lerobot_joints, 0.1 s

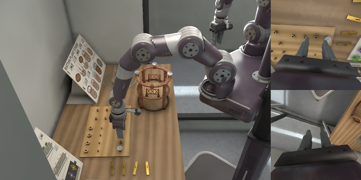R joints 21 -6 35 125 1 27 -1, 290 -273 309, 0 0 -100, 34 94 1, 29. L joints 38 49 36 75 1 20 -6, 382 436 93, 0 -1 -100, -55 84 -1, 42. Torso joints 814. Base. Camera -238 949 1010, 54 -55 -63, -74 -67 -5
{"right_j1.pos": 20.6, "right_j2.pos": -6.0, "right_j3.pos": 34.6, "right_j4.pos": 124.5, "right_j5.pos": 0.8, "right_j6.pos": 26.7, "right_j7.pos": -1.4, "right_grip.pos": 31, "left_j1.pos": 37.9, "left_j2.pos": 49.1, "left_j3.pos": 36.1, "left_j4.pos": 74.9, "left_j5.pos": 1.4, "left_j6.pos": 20.2, "left_j7.pos": -5.9, "left_grip.pos": 45, "t1.pos": 814.3, "forward.pos": 0.0, "left.pos": 0.0, "turn_left.pos": 0.0}

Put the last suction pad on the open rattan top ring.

{"right_j1.pos": 20.6, "right_j2.pos": -5.9, "right_j3.pos": 34.6, "right_j4.pos": 124.4, "right_j5.pos": 0.6, "right_j6.pos": 26.7, "right_j7.pos": -1.2, "right_grip.pos": 31, "left_j1.pos": 43.2, "left_j2.pos": 54.2, "left_j3.pos": 35.1, "left_j4.pos": 70.7, "left_j5.pos": -0.3, "left_j6.pos": 20.0, "left_j7.pos": -3.1, "left_grip.pos": 45, "t1.pos": 814.3, "forward.pos": 0.0, "left.pos": 0.0, "turn_left.pos": 0.0}
